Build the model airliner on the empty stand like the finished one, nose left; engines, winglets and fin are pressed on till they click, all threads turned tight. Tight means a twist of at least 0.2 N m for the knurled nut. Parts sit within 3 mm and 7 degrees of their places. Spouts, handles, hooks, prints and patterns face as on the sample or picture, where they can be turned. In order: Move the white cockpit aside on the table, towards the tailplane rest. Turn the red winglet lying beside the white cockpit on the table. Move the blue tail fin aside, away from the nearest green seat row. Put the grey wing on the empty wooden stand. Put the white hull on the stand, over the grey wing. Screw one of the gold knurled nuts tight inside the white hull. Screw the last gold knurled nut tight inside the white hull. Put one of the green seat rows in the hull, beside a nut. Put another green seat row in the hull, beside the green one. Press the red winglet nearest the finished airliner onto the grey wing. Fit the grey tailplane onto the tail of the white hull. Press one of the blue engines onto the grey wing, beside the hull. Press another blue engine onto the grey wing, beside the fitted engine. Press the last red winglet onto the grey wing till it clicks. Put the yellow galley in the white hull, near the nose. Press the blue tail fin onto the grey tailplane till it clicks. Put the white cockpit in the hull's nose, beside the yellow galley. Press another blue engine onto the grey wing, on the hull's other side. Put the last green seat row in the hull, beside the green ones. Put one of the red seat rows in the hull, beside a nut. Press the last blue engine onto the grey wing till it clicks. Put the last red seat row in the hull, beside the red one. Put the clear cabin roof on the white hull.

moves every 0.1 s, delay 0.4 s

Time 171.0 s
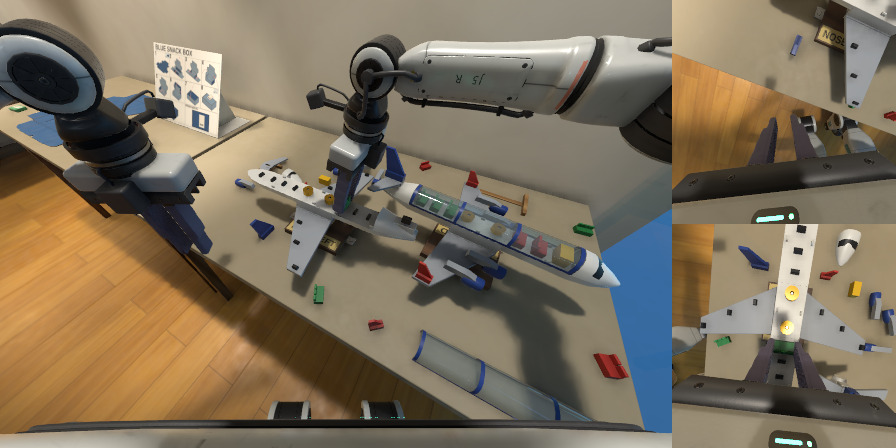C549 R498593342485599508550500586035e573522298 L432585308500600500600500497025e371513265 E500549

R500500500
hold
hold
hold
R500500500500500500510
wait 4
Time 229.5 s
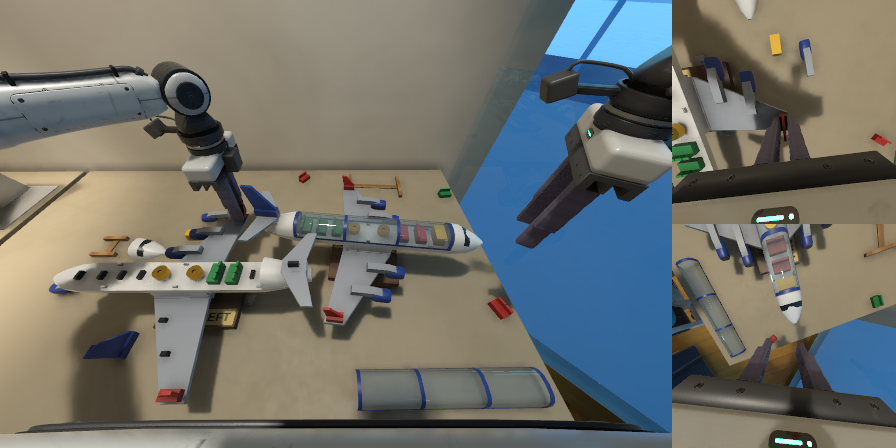C549 R572575308500600500550500586045e623523256 L437600342500600500500500600013e386526287 E500549

hold
L500500500
hold
hold
hold
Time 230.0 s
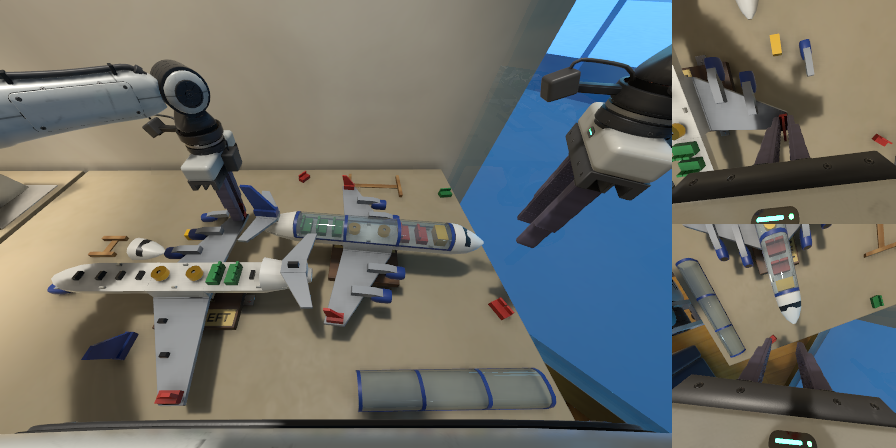C549 R572575308500600500550500586045e623523255 L437600342500600500500500600013e386526287 E500549

L500500500500500500510
hold
hold
hold
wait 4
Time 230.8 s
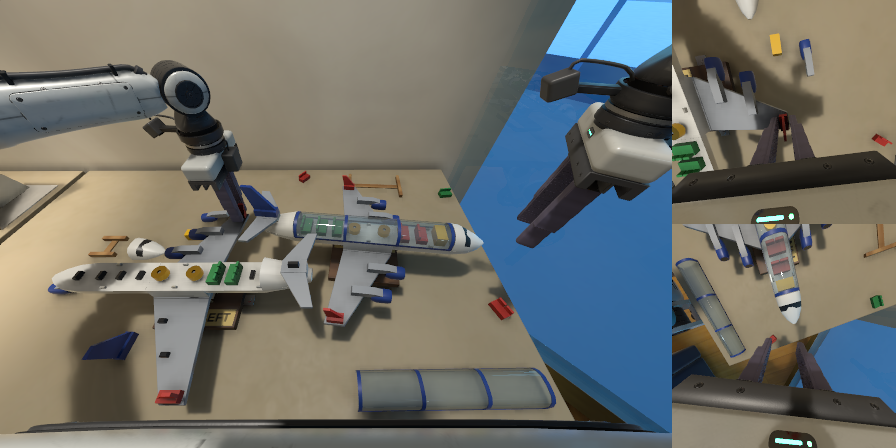C549 R572575308500600500550500586045e623523255 L437600342500600500500500600023e386526287 E500549

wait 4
L500490499
L499479499
L499470500
L500466500
L501472500
L501482500
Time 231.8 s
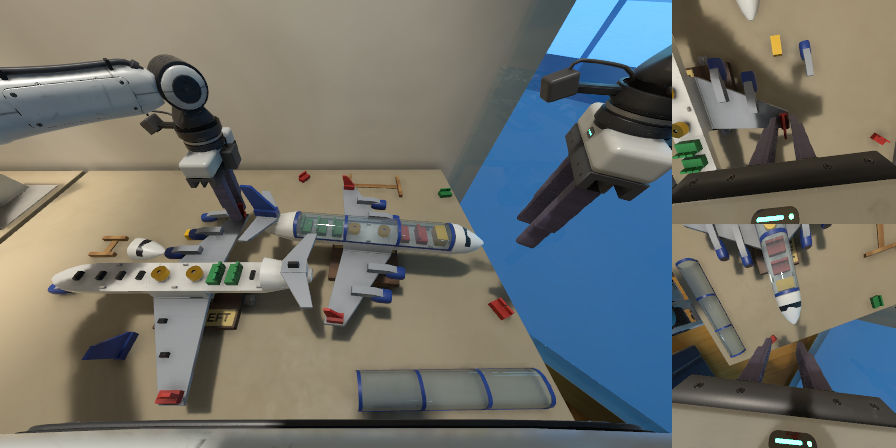C549 R572575308500600500550500586045e623523255 L437595342499600500500500600023e386524287 E500549

L500492500500500500500
hold
hold
L500500500 B500500501
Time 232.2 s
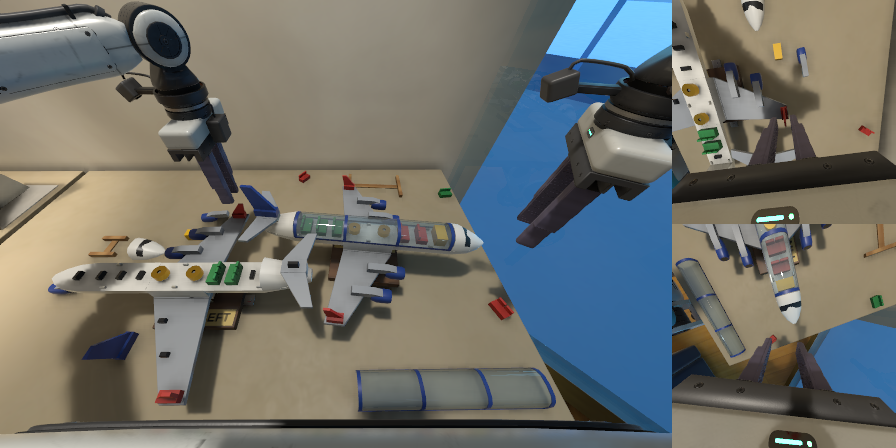C549 R572575308500600500550500586045e623523255 L437584342500600500500500600023e387520286 E500549

B497500510
B492500527
R499499500 L498500499 B487499544
R498499500 B484499555
B482499559
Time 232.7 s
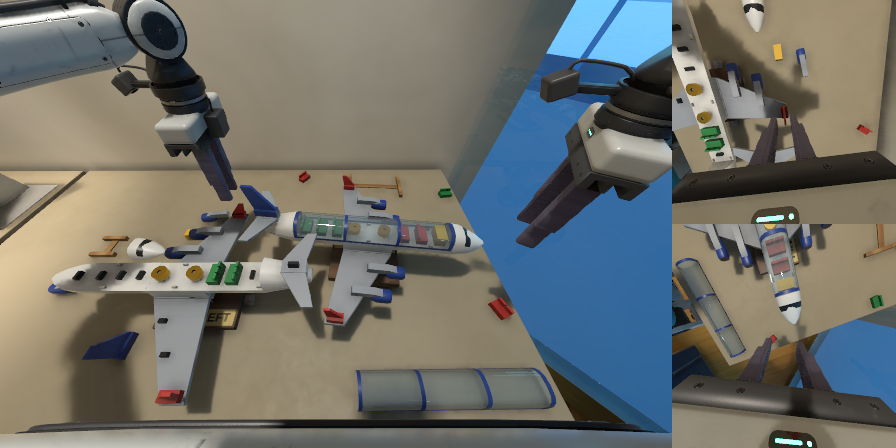C549 R572575308500600500550500586045e623523256 L437583342500600500500500600023e386520285 E500549

L500500500 B483499556
B487500546
B492500530
hold
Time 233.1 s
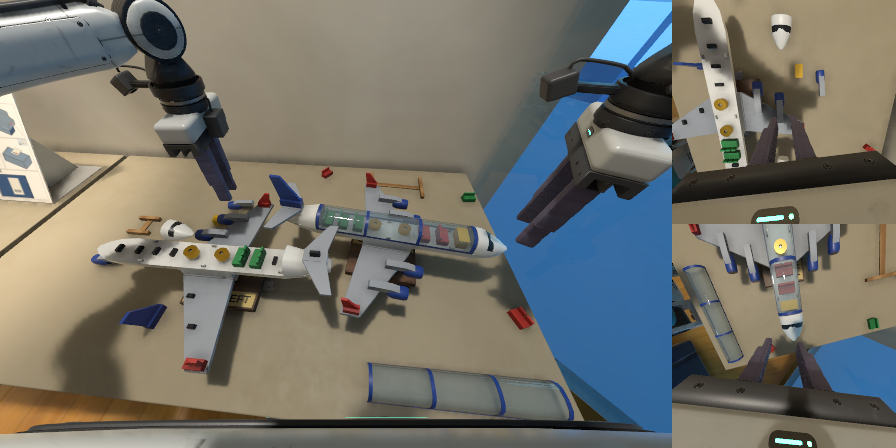C549 R571575308500600500550500586045e622523258 L437583342500600500500500600023e385520282 E500549

R502501500 L502500501
hold
hold
hold
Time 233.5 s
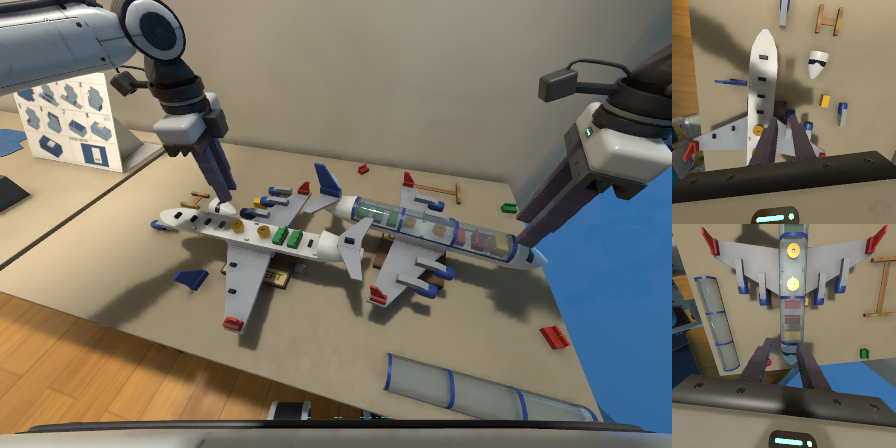C549 R572575308500600500550500586045e623523256 L437583342500600500500500600023e387520286 E500549

L500502505500494500530
L501504511500487500500
L502506519500478500500
L501508526500469500500
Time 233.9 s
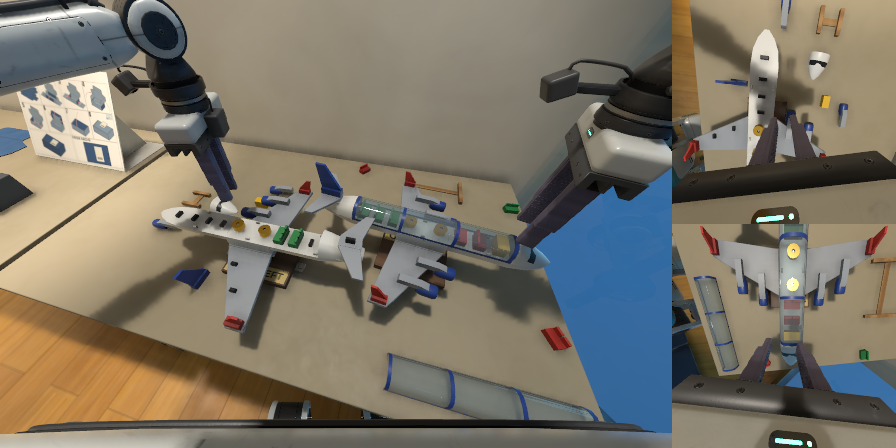C549 R572575308500600500550500586045e623523255 L437583342500600500500500600023e387520286 E500549

L502510530500465500500
L502511531501463500500e524502515
L502512531501463500500e526504515
L501515531501463500500e527510515
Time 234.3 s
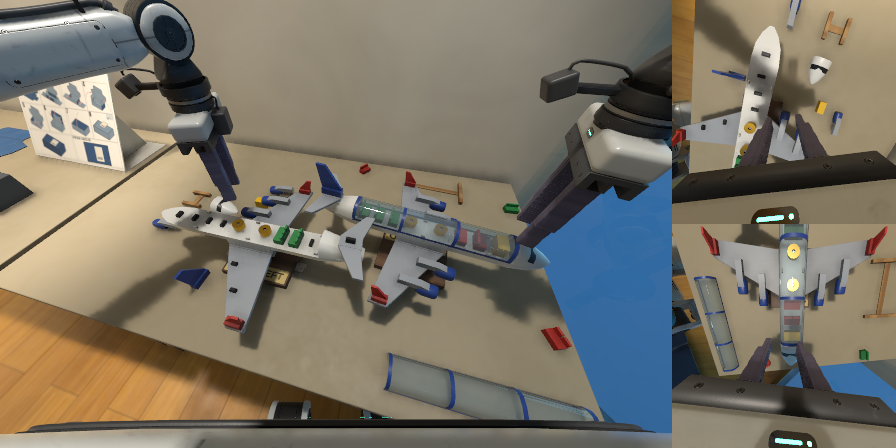C549 R572575308500600500550500586045e623523255 L438585348500600500474500597053e392521290 E500549

L502525531501463500500e530514515
L502533529501465500500
L501537521500475500500
L500538513500485500500
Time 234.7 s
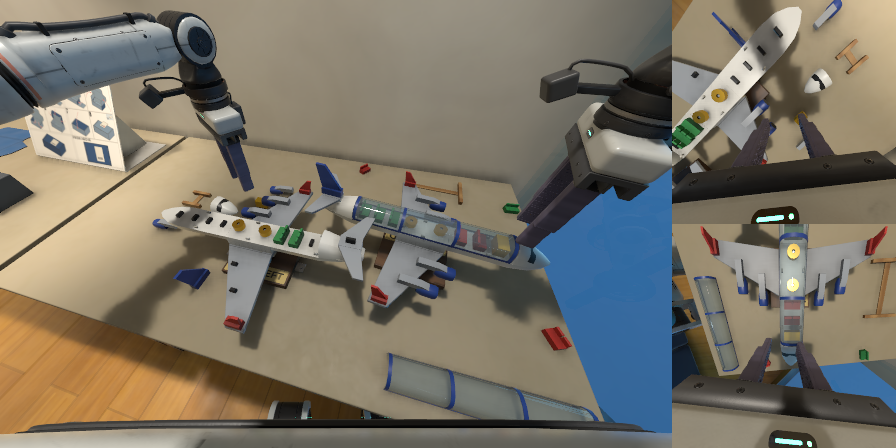C549 R572575308500600500550500586045e623523255 L438590362500600499426500567053e404524297 E500549

L500530506501493500500
L500519502
L500509501
hold
